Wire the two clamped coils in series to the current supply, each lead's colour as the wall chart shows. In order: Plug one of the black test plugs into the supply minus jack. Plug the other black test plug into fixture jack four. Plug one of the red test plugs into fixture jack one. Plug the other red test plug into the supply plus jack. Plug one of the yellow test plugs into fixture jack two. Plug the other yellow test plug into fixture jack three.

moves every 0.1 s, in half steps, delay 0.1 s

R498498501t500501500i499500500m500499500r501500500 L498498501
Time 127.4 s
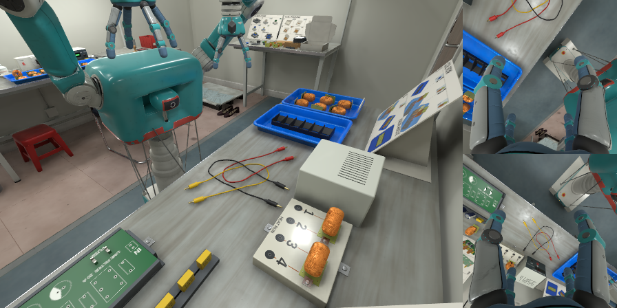C536 R453523381500600501570499572126t500427623i572500623m500572623r428500623e386493397 L500545445500600500432500427126t500573623i573500623m500427623r427500623e515505514

Rt500506500i494500501m500494501r506500501
Rt500514503i477500505m500477505r523500505
Rt500515503i476500505m500476505r524500505
Rt500516502i478500503m500476503r522500503
Rt500512500i485500500m500476500r515500500
R498496501t500510499i490500499m500476498r510500499
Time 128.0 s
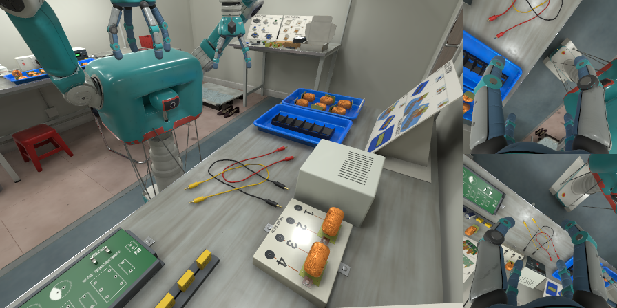C536 R453523381500600501570499572087t500446626i547500628m500546628r453500628e386493397 L500545445500600500432500427126t500573623i573500623m500427623r427500623e515505514

Rt500510498i492500498m500477496r508500498
Rt500509497i493500497m500478494r507500497
Ri493500497m500479492r507500497
Rt500503499i494500497m500480490r506500497
Rm500481489
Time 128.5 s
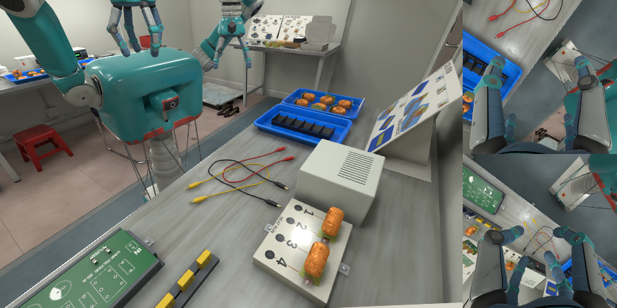C536 R453523381500600501570499572040t500460623i535500625m500513621r465500625e386493397 L500545445500600500432500427126t500573623i573500623m500427623r427500623e515505514

Rm500482487
Rm500484486
Rm500485485
Rm500488484
R497496503m500492487
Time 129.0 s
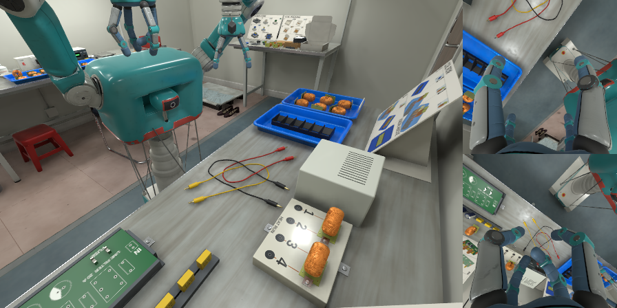C536 R453523381500600501570499572014t500460623i532500623m500488602r468500623e386493397 L500545445500600500432500427126t500573623i573500623m500427623r427500623e515505514

R497494503m500495489
Rm500498491
Rm500499492
Rm500500493
Rm500501493 B501500500
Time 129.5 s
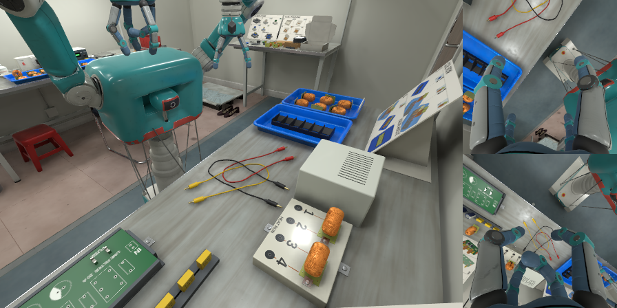C536 R453523381500600501570499572008t500460623i532500623m500482586r468500623e386493397 L500545445500600500432500427126t500573623i573500623m500427623r427500623e515505514

Rm500501494 B510500500
B524500500
B538500500
B548500500
B553500501
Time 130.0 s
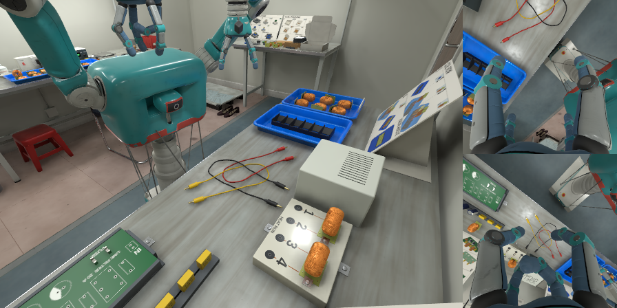C536 R462523372500600501570499572009t500460623i532500623m500483579r468500623e397493387 L509545436500600500432500427126t500573623i573500623m500427623r427500623e526505503

B553500501
B546500501
B535500501
B521500501
hold
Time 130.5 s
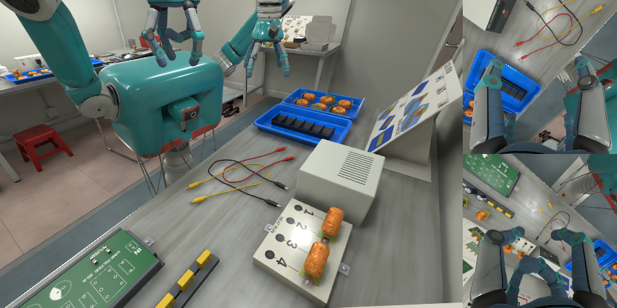C536 R479523356500600501570499572009t500460623i532500623m500483579r468500623e412493372 L526545420500600501432500427126t500573623i573500623m500427623r427500623e542505489

hold
hold
R502500499 L502498499
hold
hold
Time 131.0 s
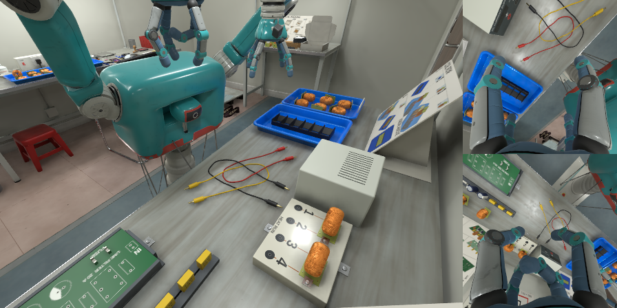C536 R480523355500600501569499572009t500460623i532500623m500483579r468500623e413493372 L527545419500600500432500427126t500573623i573500623m500427623r427500623e542505489

hold
hold
hold
R511520509496488495500e493506485
R525546518489474491500e489516468
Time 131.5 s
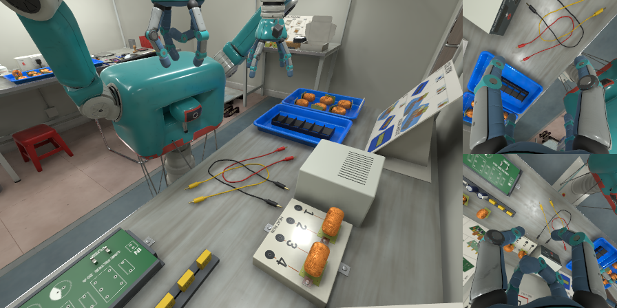C536 R480523356500600500569499573009t500460623i532500623m500483579r468500623e412494371 L526545420500600500432500427126t500573623i573500623m500427623r427500623e542505489

R539568525485460489500e490520464
R550584531484450487500
R554592536481446487500
R552594537480446488500
R554594536478446490500
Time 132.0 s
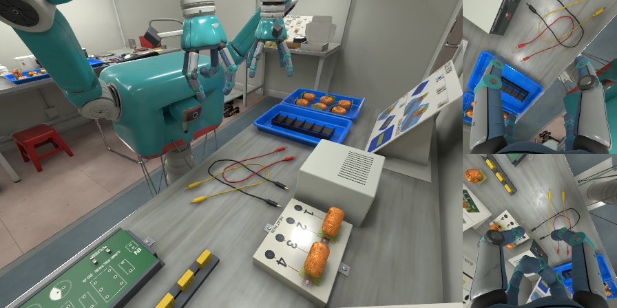C536 R492545363513598488534507594009t500460623i532500623m500483579r468500623e413498364 L526545420500600500432500427126t500573623i573500623m500427623r427500623e542505489

R555596535477446491500
R552594534475448492500
R552594534472448495500e553514513
R552594534471450496500e562514521
R554596533471450496500e570520524
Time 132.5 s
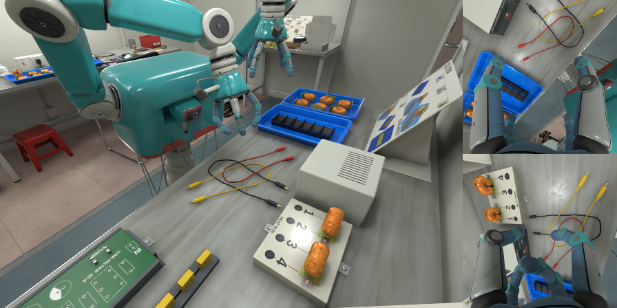C536 R508572372528593476486529595009t500460623i532500623m500483579r468500623e427502366 L526545420500600500432500427126t500573623i573500623m500427623r427500623e542505489

R553596531469450497500
R550598528466452500500
R549598524464454501500
R544596518464454501500
R531576505472464500500
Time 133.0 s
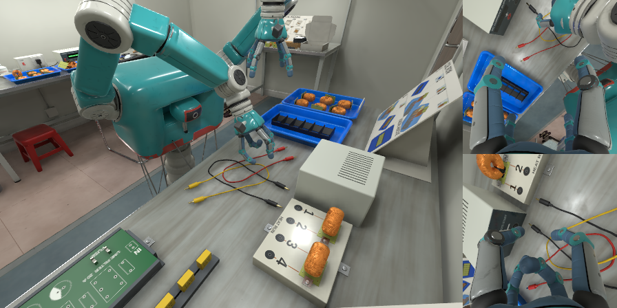C536 R522599379542583464448554566009t500460623i532500623m500483579r468500623e448512375 L526545420500600500432500427126t500573623i573500623m500427623r427500623e542505489

R516554497479476500500e536528522
R506526495487488500500
hold
hold
hold
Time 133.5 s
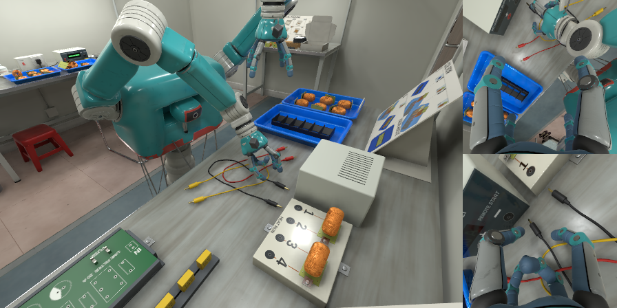C536 R526609379547579460438562549009t500460623i532500623m500483579r468500623e453516378 L526545420500600500432500427126t500573623i573500623m500427623r427500623e542505489

R498498501
Rt500509500i491500500r509500500
Rt500519502i490500502r510500502
Rt500523499i490500502r510500502
Rt500531488i489500500r511500500
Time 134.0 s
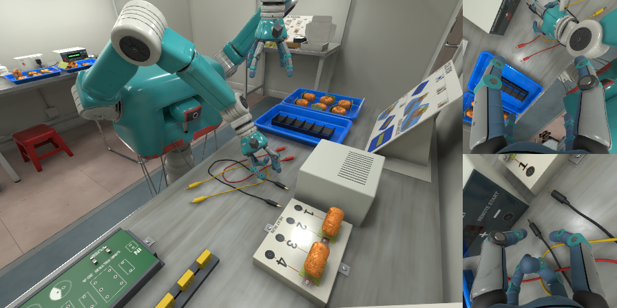C536 R526609379547579460438562549000t500472625i525500624m500483579r475500624e453516378 L526545420500600500432500427126t500573623i573500623m500427623r427500623e542505489

Rt500534478i487500498r512500498
Rt500530477i490500498r510500498
Rt500522478
Rt500518480
hold
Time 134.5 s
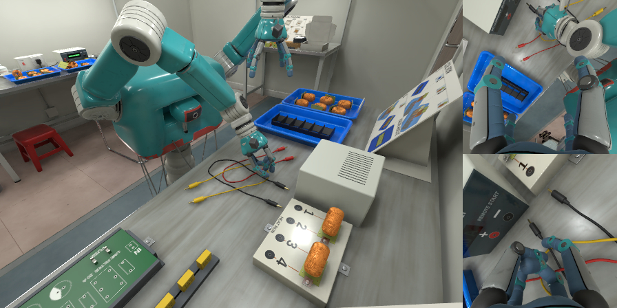C536 R526609379547579460438562549000t500508606i512500623m500484578r488500623e453516378 L526545420500600500432500427126t500573623i573500623m500427623r427500623e542505489

Rt500513480
Rt500510483
hold
hold
hold
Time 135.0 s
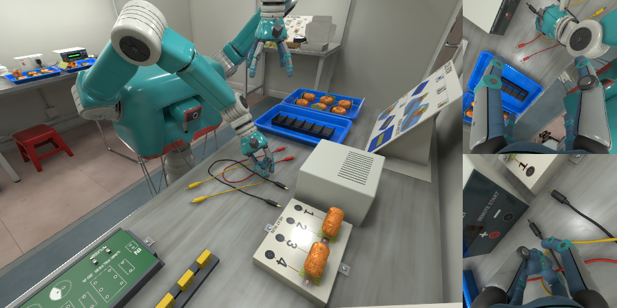C536 R526609379547579460438562549000t500514600i512500623m500486579r488500623e453516378 L526545420500600500432500427126t500573623i573500623m500427623r427500623e542505489

hold
R499496498
hold
hold
hold
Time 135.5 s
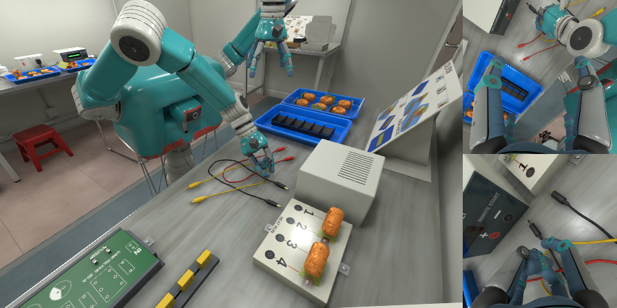C536 R526609378547579460438562549000t500514600i512500623m500485579r488500623e453516378 L526545420500600500432500427126t500573623i573500623m500427623r427500623e542505489

R506500495500498500500
R512506487
R517514483500498500500
R517518486
R511518491500498500500
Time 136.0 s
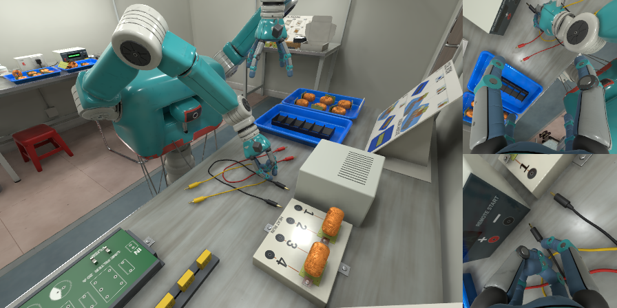C536 R529612375548579461437561548000t500514599i512500623m500485578r488500623e455519376 L526545420500600500432500427126t500573623i573500623m500427623r427500623e542505489

R503516497
R500514500
R500512500
R498506501
hold
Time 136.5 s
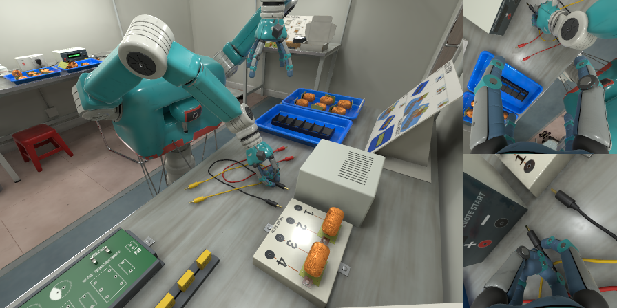C536 R530616375548579462437562548000t500514600i512500623m500485578r489500623e456522376 L526545420500600500432500427126t500573623i573500623m500427623r427500623e542505489

Rr499500501
Ri501500501r498500502
R497504500r497500502
R497506500
R497508500r495500502
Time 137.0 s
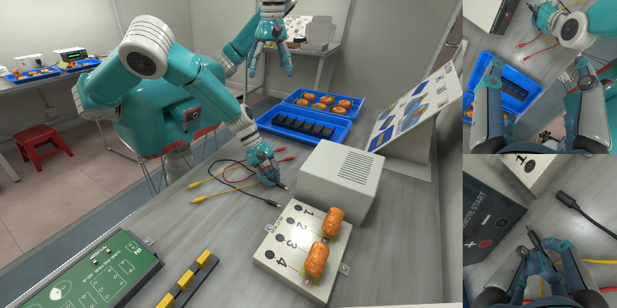C536 R530616375548579461437562547000t500514600i512500623m500485578r489500623e456522375 L526545420500600500432500427126t500573623i573500623m500427623r427500623e542505489

hold
hold
Ri483500489r517500489
Ri482500489r518500489
Rr517500489
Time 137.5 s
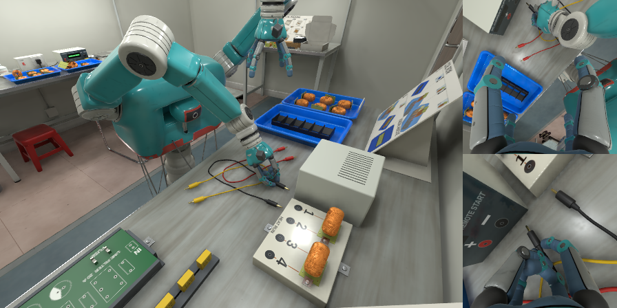C536 R530616375548579462437562548000t500515599i508500621m500485578r492500621e456522375 L526545420500600500432500427126t500573623i573500623m500427623r427500623e542505489

Ri486500491r514500491
R497506500
hold
Rr514500492
hold
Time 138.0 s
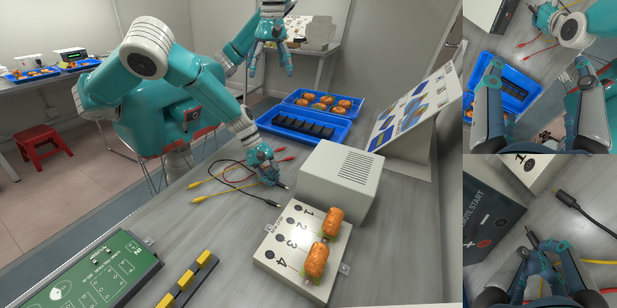C536 R530616375548579461437562548000t500515599i508500621m500486578r492500621e457522375 L526545420500600500432500427126t500573623i573500623m500427623r427500623e542505489

hold
R497496500r513501492e500494506
R498486501r513501492
R501470507r514501492
R504458515502498499500r514501492
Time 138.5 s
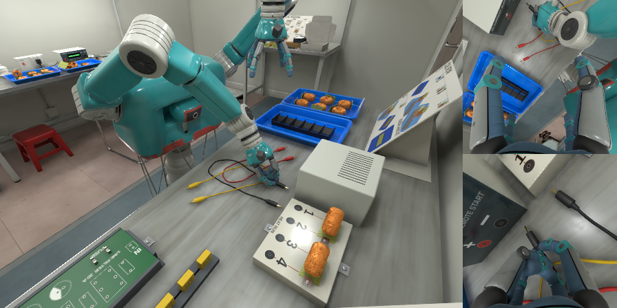C536 R530615375548579462437561548000t500515599i507500621m500485578r492500621e456520376 L526545420500600500432500427126t500573623i573500623m500427623r427500623e542505489

R511466519r514501492
R515482518503496500500r513501492
R513492512r513501492
Rr513501492
hold
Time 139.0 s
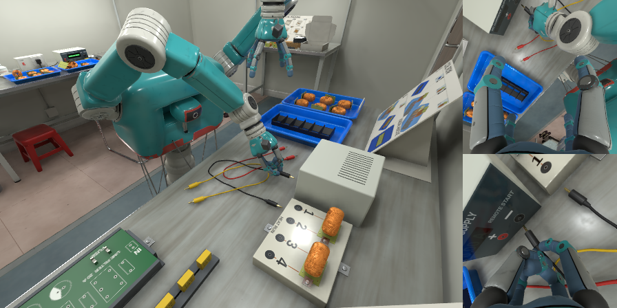C536 R533609378549580464436561547000t500515599i507500621m500485578r492500621e455519377 L526545420500600500432500427126t500573623i573500623m500427623r427500623e542505489

hold
R506500495505498506500
R512500490510498515500
R514498488509498511500
R512498490
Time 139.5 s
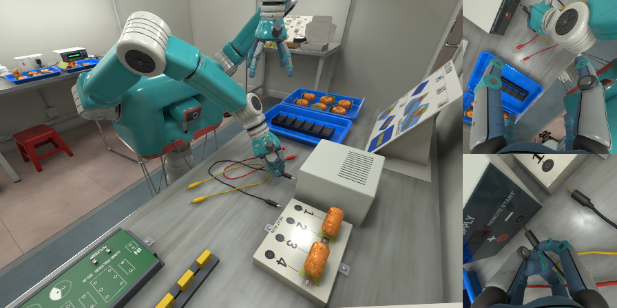C536 R535610377544584468432554549000t500515599i507500621m500485578r492500621e456522374 L526545420500600500432500427126t500573623i573500623m500427623r427500623e542505489

R510496494
R507496496
R505498496
R505498496
hold
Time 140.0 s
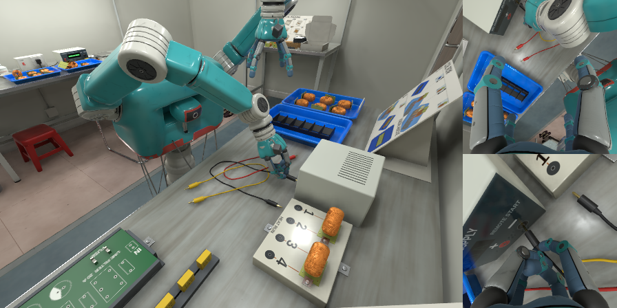C536 R537610375544584469432554550000t500515599i507500621m500485578r492500621e456524373 L526545420500600500432500427126t500573623i573500623m500427623r427500623e542505489

hold
R500496500
hold
R502496499
R507496496
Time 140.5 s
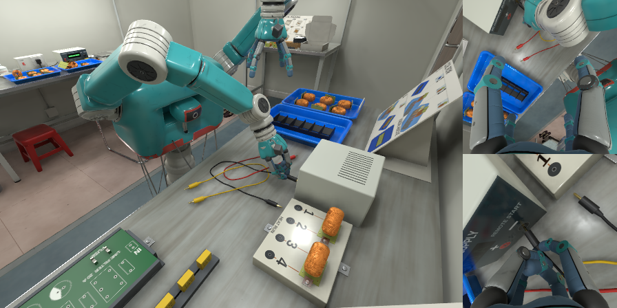C536 R537610375544584469432554550000t500515599i507500621m500485578r492500621e456524373 L526545420500600500432500427126t500573623i573500623m500427623r427500623e542505489

R515496490
R520496486
R520498483
R520496483
R520496483
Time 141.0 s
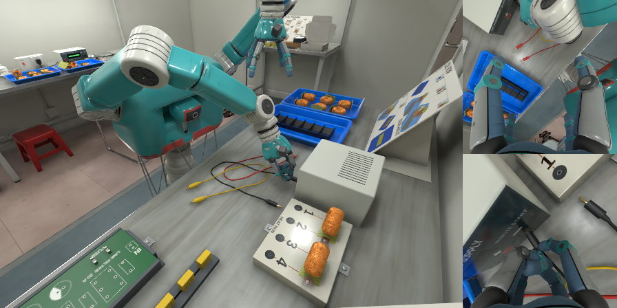C536 R540610373543585470431553550000t500515599i508500620m500485578r493500620e457527372 L526544420500600500432500427126t500573623i573500623m500427623r427500623e542505489

hold
hold
R503494495
R496494501e498486510
R496496501e499490508
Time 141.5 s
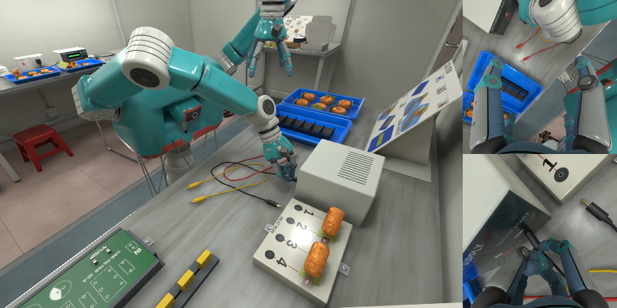C536 R540610373544585470432553550000t500515599i508500621m500485578r493500621e457526373 L526545420500600500432500427126t500573623i573500623m500427623r427500623e542505489

hold
hold
hold
R498496501i501500498r498500498
Ri510500500r490500500
Ri510500499r490500499
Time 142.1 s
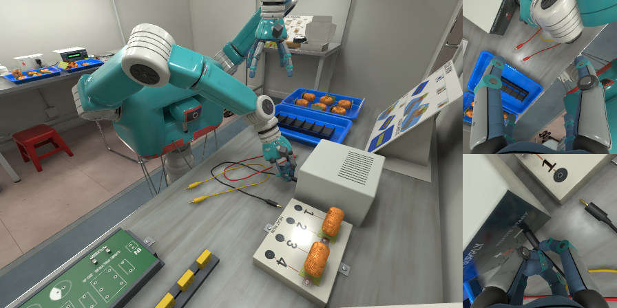C536 R540610373544584469432554550000t500515598i510500620m500485578r490500620e457525373 L526545420500600500432500427126t500573623i573500623m500427623r427500623e542505489

Ri510500500r490500500
Ri501500502r499500502
Ri496500502r504500502
Ri493500501r507500501
Ri496500501r505500501
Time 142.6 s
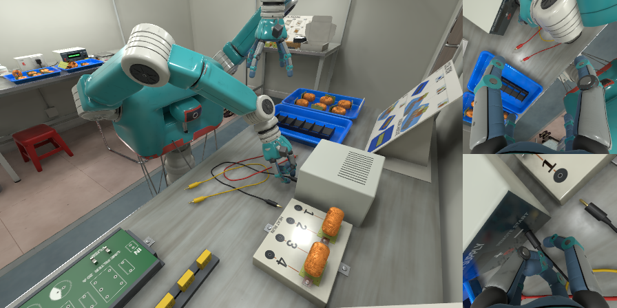C536 R540610373544584469432554550000t500515599i514500622m500485578r486500622e457525373 L526545420500600500432500427126t500573623i573500623m500427623r427500623e542505489

Ri498500501
Rr501500501
hold
hold
R490470506
R475444508499498498500
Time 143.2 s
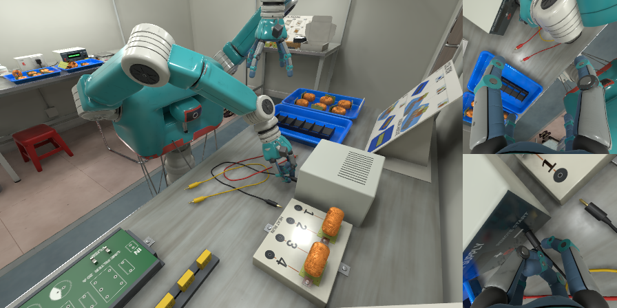C536 R539608373544584469432554550000t500514600i512500623m500485577r488500623e456524373 L526545420500600500432500427126t500573623i573500623m500427623r427500623e542505489

R441444489496496495500
R409466464492492494500
R402504446492490491500
R414538444494492492500
R444552458496494495500e471530438
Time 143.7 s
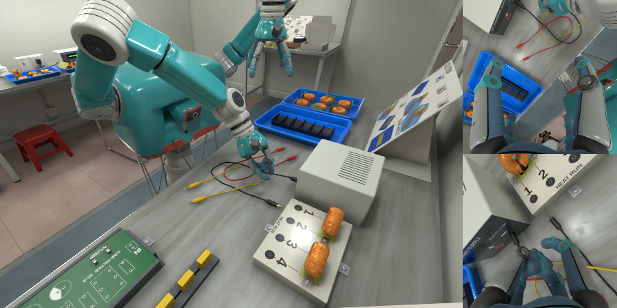C536 R519604364551580468432561542000t500515599i512500623m500485577r488500623e440513364 L526545420500600500432500427126t500573623i573500623m500427623r427500623e542505489

R472548473e490542448
R491526486
R499506498
hold
hold
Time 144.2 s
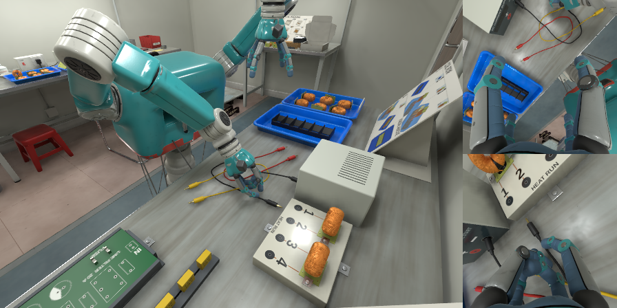C536 R516611360552579468432561540000t500515600i512500623m500485577r488500623e439518357 L526545420500600500432500427126t500573623i573500623m500427623r427500623e542505489

R508500494
R517502489
R518506487
R517508489499500498500
R512512493
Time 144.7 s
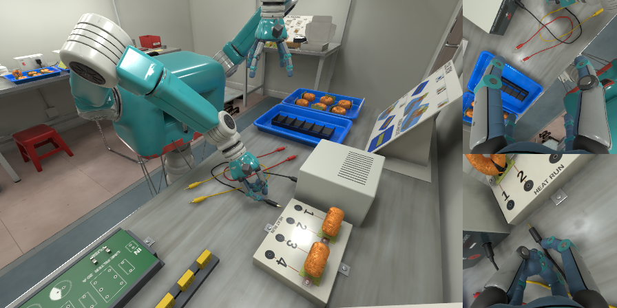C536 R519613357552579468432562540000t500515599i512500623m500485577r488500623e441521357 L526545420500600500432500427126t500573623i573500623m500427623r427500623e542505489

R506514498
R503514500
R500510500
R498504501
Ri499500501r499500501
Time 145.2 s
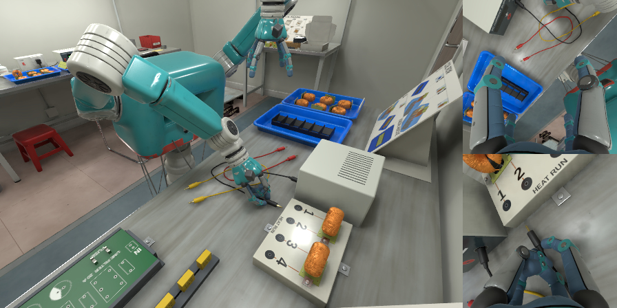C536 R520616357553578467433562540000t500515600i512500623m500485577r489500622e443524356 L526545420500600500432500427126t500573623i573500623m500427623r427500623e542505489

Rr498500502
Ri499500502r498500503
Ri490500498r508500499
Ri481500488r519500488
hold
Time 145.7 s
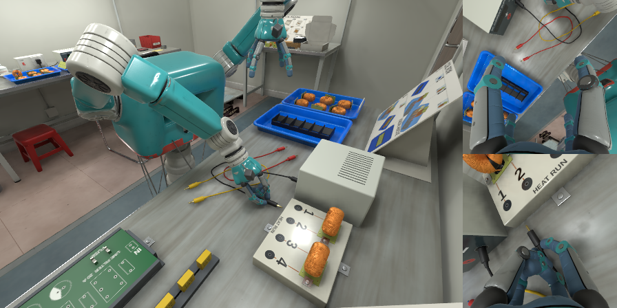C536 R521616357553578467433562540000t500515599i507500623m500485577r492500623e443524356 L526545420500600500432500427126t500573623i573500623m500427623r427500623e542505489

Ri486500490r514501490
Rr514501491
Rr514501492
Rr513502492
Rr513502492
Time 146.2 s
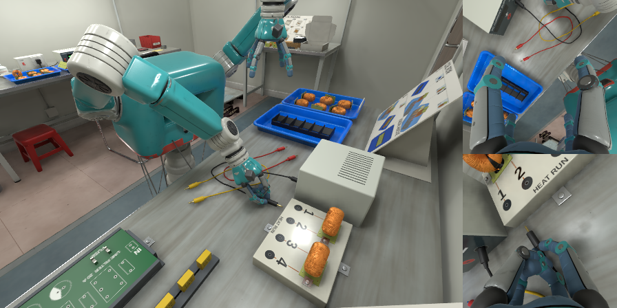C536 R521616357553578467433562540000t500515598i507500622m500485577r492500622e443524356 L526545420500600500432500427126t500573623i573500623m500427623r427500623e542505489

Ri486499491r513502492
Ri486499491r513502493
hold
hold
R497496500e501492507
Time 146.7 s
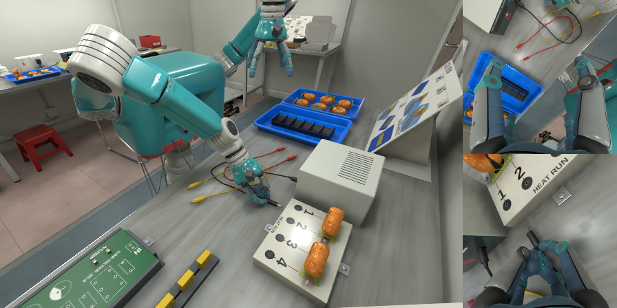C536 R521616357553578467433562540000t500515599i507500622m500485577r491500622e443524356 L526545420500600500432500427126t500573623i573500623m500427623r427500623e542505489

R497486500500498503500e496486508
R497484500
hold
hold
hold
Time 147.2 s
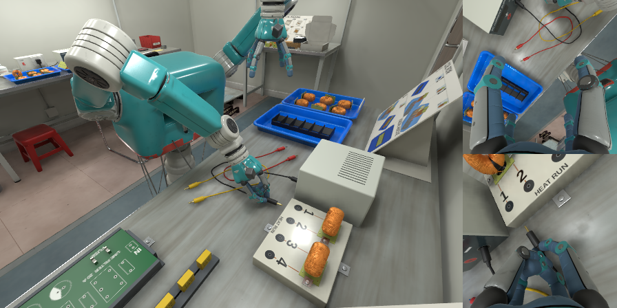C536 R520614357552579468432561539000t500515599i507500622m500485577r492500622e442522357 L526545420500600500432500427126t500573623i573500623m500427623r427500623e542505489

hold
R498492501
R498484501498498501500
R496462501490484506500e482484497
R493446498476468512500e473470502
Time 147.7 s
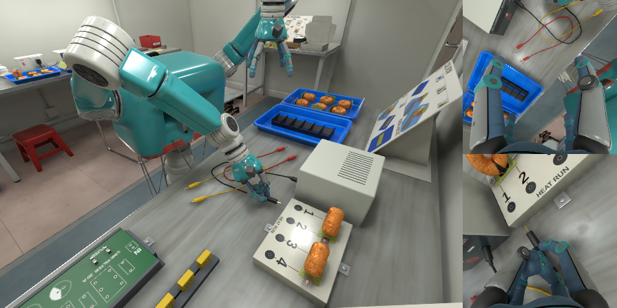C536 R520611357552579468428561534000t500515598i507500622m500485577r492500622e440520357 L526545420500600500432500427126t500573623i573500623m500427623r427500623e542505489

R490450485466454516500e470474499
R491462474460448518500e470486489
R489472465457446520500e469498479
R490476464454444520500e473498483
R490478464454444520500e473500483
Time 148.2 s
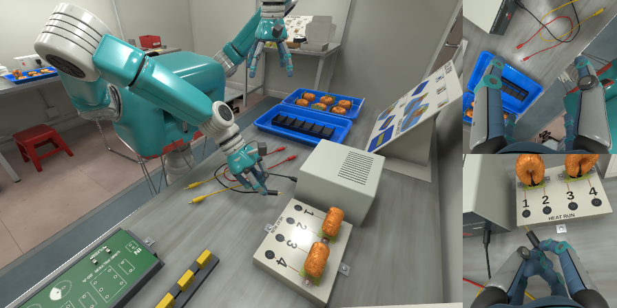C536 R518601349555576465417549475000t500515599i507500622m500485577r492500622e432516354 L526545420500600500432500427126t500573623i573500623m500427623r427500623e542505489

R490478464454446520500e472504479
R488480461453448521500e472504479
R489482462453448521500e475508479
R491482461451448523500e475510479
R491482461451450523500e475508482
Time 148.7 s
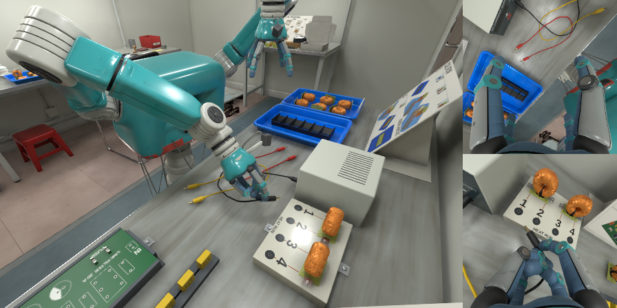C536 R515597339558571461436511424000t500515598i507500622m500485577r492500622e425517349 L526545420500600500432500427126t500573623i573500623m500427623r427500623e542505489

R491482461451450523500e475508482
R489484462450450524500e476508484
R491484461450450524500e478506487
R491484461449452527500e478510487
R493484464449454527500e480512485
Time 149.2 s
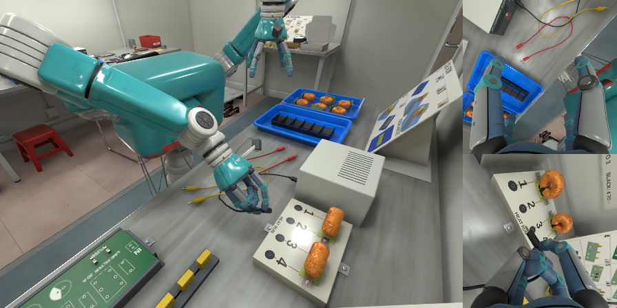C536 R513593327561566457480460410000t500515599i507500622m500485577r492500622e418519345 L526545420500600500432500427126t500573623i573500623m500427623r427500623e542505489

R495486463449454527500e483508489
R498486463449454527500e487508490
R499490464449454527500e489510491
R507496465449454530500e502512493
R515502469452456530500e513516494
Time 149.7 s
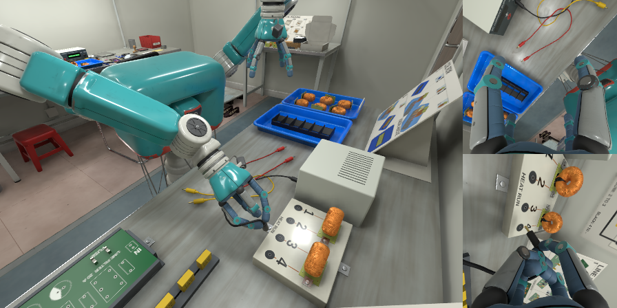C536 R513591317564562455530426440000t500515599i507500622m500485577r492500622e415522342 L526545420500600500432500427126t500573623i573500623m500427623r427500623e542505489

R520506478461466525500e519514497
R517506486473476518500e520512499
R509502492486488509500e510508499
hold
hold
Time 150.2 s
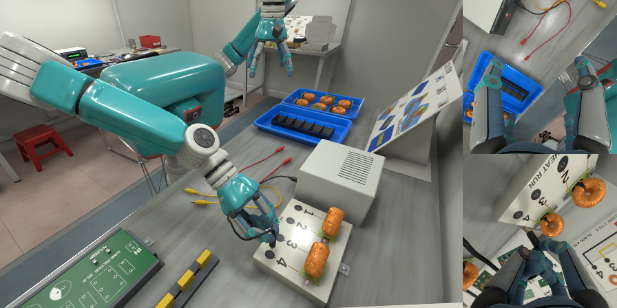C536 R517593313564561454550421464000t500515598i507500622m500485577r492500622e419525342 L526545420500600500432500427126t500573623i573500623m500427623r427500623e542505489

R500496503500500500500
R498498504
R498506504500500503500
R497516505
R498520504501500502500
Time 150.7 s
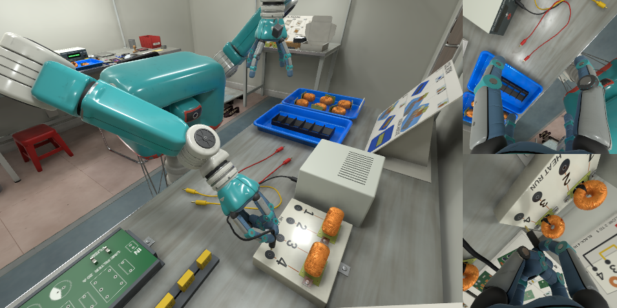C536 R517595314563562454551422464000t500515599i507500622m500485577r492500622e420525342 L526545420500600500432500427126t500573623i573500623m500427623r427500623e542505489

R497518503
R498512501
R498508501
R498506501
R498504501
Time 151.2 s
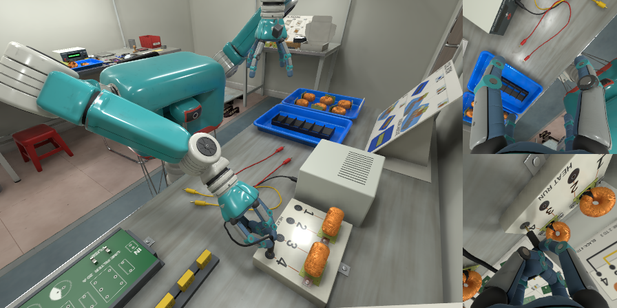C536 R517599314563563454551422464000t500515598i507500622m500485577r492500622e420528340 L526545420500600500432500427126t500573623i573500623m500427623r427500623e542505489

hold
hold
hold
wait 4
R498508504
R498518504
